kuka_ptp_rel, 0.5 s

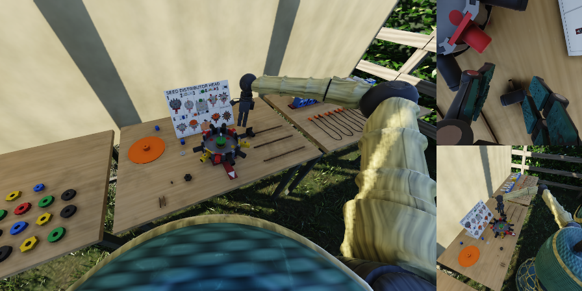R joints 100 40 72 92 98 79 -22, 819 -197 937, 0 0 -100, 95 -32 0, 50. Torso joints 645. Base. Head -4 48. Camera 129 -6 1492, 67 -4 -74, -6 -100 0

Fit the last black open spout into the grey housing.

PTP_REL {A1 -0.90, A2 4.01, A3 -3.81, A4 -0.95, A5 -0.87, A6 -3.52, A7 40.33}
